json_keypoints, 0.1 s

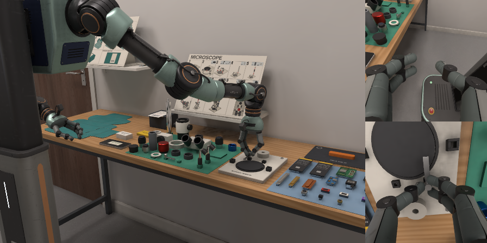R 470 -583 49, -3 3 -100, 16 99 2, 2, tips 0 -10 145, 12 9 147, -12 9 147. L 217 91 101, 0 -88 -47, -100 0 0, 30, tips 0 24 145, 12 -23 146, -12 -23 146. Base. Camera -751 -976 532, 84 47 -27, 48 -87 -3
{"right": {"points": [473.6, -586.9, 168.7, 468.0, -594.4, 48.5, 471.5, -572.6, 49.1], "thumb": [0.0, -10.0, 145.4], "index": [11.5, 8.9, 146.6], "middle": [-11.5, 9.5, 146.7]}, "left": {"points": [216.8, 197.4, 157.8, 192.3, 91.4, 101.3, 242.0, 91.5, 101.4], "thumb": [0.0, 23.9, 145.2], "index": [11.5, -22.9, 146.5], "middle": [-11.5, -22.9, 146.5]}, "base": [0.0, 0.0, 0.000]}

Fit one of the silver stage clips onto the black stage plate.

{"right": {"points": [473.0, -587.2, 160.3, 467.6, -594.1, 40.2, 470.9, -573.9, 40.6], "thumb": [0.0, -5.7, 143.6], "index": [11.5, 4.1, 144.5], "middle": [-11.5, 5.1, 145.6]}, "left": {"points": [216.3, 197.4, 157.9, 191.8, 91.4, 101.5, 241.3, 91.5, 101.5], "thumb": [0.0, 23.7, 145.1], "index": [11.5, -22.6, 146.5], "middle": [-11.5, -22.6, 146.5]}}
